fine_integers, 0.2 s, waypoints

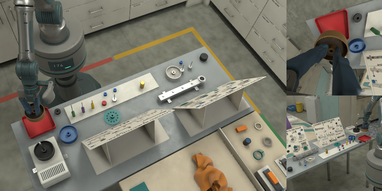R 555 -150 160, 34 -10 -94, 30 95 0, 19. Base. Camera 1268 51 1444, -46 22 -86, 28 96 9
55477,-14974,15952,4216,27546,-701,1904,0,0,0

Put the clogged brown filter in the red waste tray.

54820,-15464,11090,4393,27582,-822,1,3,0,0
